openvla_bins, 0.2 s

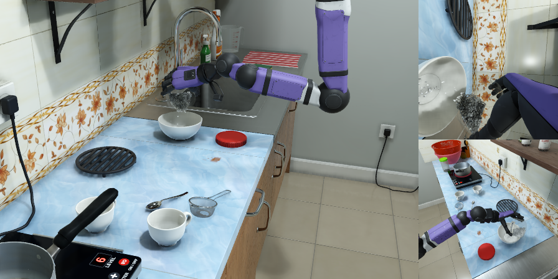R -103 -157 1576, -24 30 92, -97 -6 -23, 93, tips 14 -11 121, 21 101 120, 4 95 124, -12 94 120, -28 94 103. Base. Camera 645, 2 -91 -40

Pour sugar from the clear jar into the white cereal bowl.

128 128 128 128 128 128 214 128 128 128 128 128 128 128 128 128 128 128 128 128 128 128 128 128 128
